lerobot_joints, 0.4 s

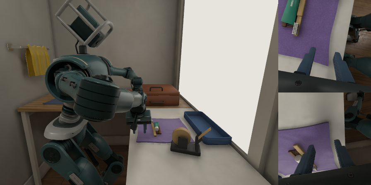R joints 94 59 -113 135 -99 50 -15, 317 -120 51, 4 42 -91, -100 0 -5, 41. L joints 72 59 -89 136 -105 61 -14, 315 109 51, 6 -43 -90, -100 -1 -6, 39. Torso joints 342. Base. Camera 316 -799 415, 0 97 -24, 100 0 0
{"right_j1.pos": 94.3, "right_j2.pos": 58.8, "right_j3.pos": -113.0, "right_j4.pos": 135.0, "right_j5.pos": -98.7, "right_j6.pos": 50.0, "right_j7.pos": -15.1, "right_grip.pos": 37, "left_j1.pos": 71.6, "left_j2.pos": 59.4, "left_j3.pos": -88.9, "left_j4.pos": 136.0, "left_j5.pos": -104.8, "left_j6.pos": 61.1, "left_j7.pos": -13.8, "left_grip.pos": 35, "t1.pos": 341.9, "forward.pos": 0.0, "left.pos": 0.0, "turn_left.pos": 0.0}

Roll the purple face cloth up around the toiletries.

{"right_j1.pos": 93.2, "right_j2.pos": 47.9, "right_j3.pos": -115.2, "right_j4.pos": 133.6, "right_j5.pos": -106.9, "right_j6.pos": 59.6, "right_j7.pos": -1.9, "right_grip.pos": 31, "left_j1.pos": 68.6, "left_j2.pos": 58.4, "left_j3.pos": -93.4, "left_j4.pos": 134.3, "left_j5.pos": -111.1, "left_j6.pos": 57.2, "left_j7.pos": -13.3, "left_grip.pos": 31, "t1.pos": 341.5, "forward.pos": -0.1, "left.pos": -0.2, "turn_left.pos": 0.0}
